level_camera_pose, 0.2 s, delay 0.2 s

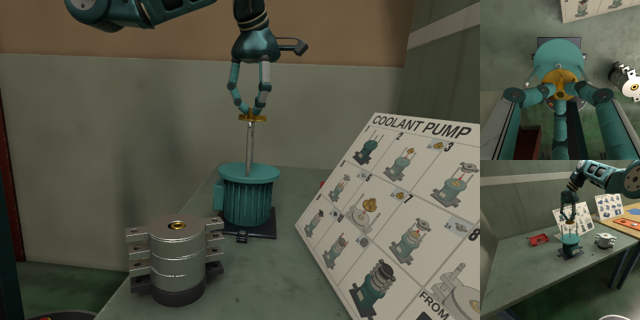R 29 22 591, 1 100 0, -60 1 -80, 14, tips 0 -15 152, 14 8 153, -13 7 152. Base. Camera 287, 1 23 97, 100 -5 0
R507506398501600500440501420014t500500500i500500500m500500500 B500500500

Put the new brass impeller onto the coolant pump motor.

R507513399504600500440503420000t500513494i484488490m515491490
